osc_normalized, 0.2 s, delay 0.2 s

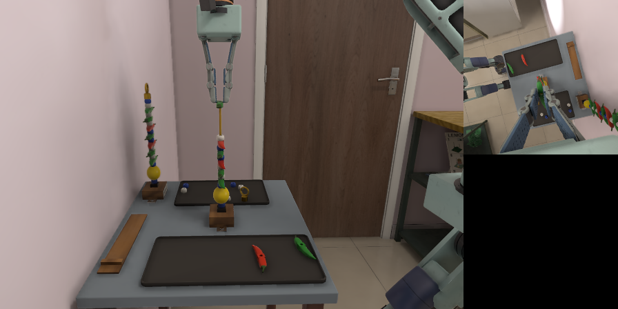R 543 -229 1079, 2 21 -98, 100 -9 0, 14. Camera 598 501 1170, -10 -95 -30, -99 11 0

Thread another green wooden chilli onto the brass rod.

[0.001, 0.001, -0.157, 0.000, 0.000, 0.000, 0.87]
